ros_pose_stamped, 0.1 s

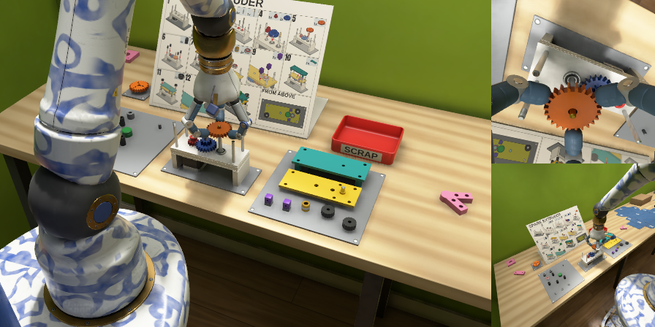R 453 -43 106, 5 3 -100, 25 97 4, 45, tips 0 -31 134, 26 15 133, -26 16 133. Base. Camera -343 -363 694, 75 25 -62, 31 -95 -1
pose: {position: {x: 0.4529, y: -0.0425, z: 0.1057}, orientation: {x: 0.125, y: 0.992, z: 0.016, w: 0.025}}
gripper: {position: 0.0448}
thumb: {thumb_x: 0.0000, thumb_y: -0.0308, thumb_z: 0.1343}
index: {index_x: 0.0257, index_y: 0.0152, index_z: 0.1325}
middle: {middle_x: -0.0262, middle_y: 0.0156, middle_z: 0.1327}
base: {forward: 0.0000, left: 0.0000, turn_left: 0.000}

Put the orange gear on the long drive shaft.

pose: {position: {x: 0.4534, y: -0.0436, z: 0.0995}, orientation: {x: 0.125, y: 0.992, z: 0.016, w: 0.025}}
gripper: {position: 0.0303}
thumb: {thumb_x: 0.0000, thumb_y: -0.0234, thumb_z: 0.1310}
index: {index_x: 0.0139, index_y: 0.0100, index_z: 0.1268}
middle: {middle_x: -0.0154, middle_y: 0.0111, middle_z: 0.1277}
base: {forward: 0.0002, left: 0.0000, turn_left: 0.000}
